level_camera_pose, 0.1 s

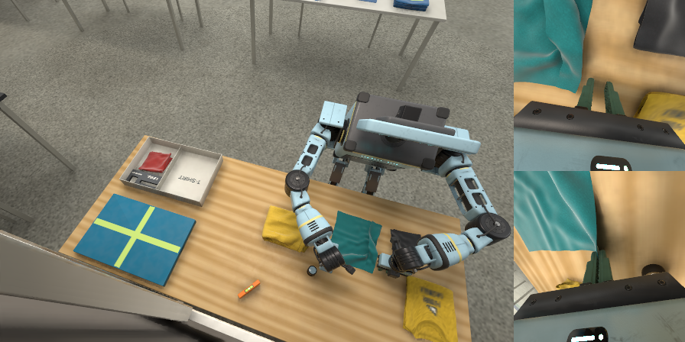R 277 1107 281, 17 94 30, -30 34 -89, 2. L 507 1116 224, 1 100 3, 94 0 -33, 20. Base. Camera 1136, -2 84 54, 100 2 0
R569777320517594530470534411002 L627779306501600503594500467020 B500500500

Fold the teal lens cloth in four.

R569777320517594531470535411000 L630779305501600502594500467017
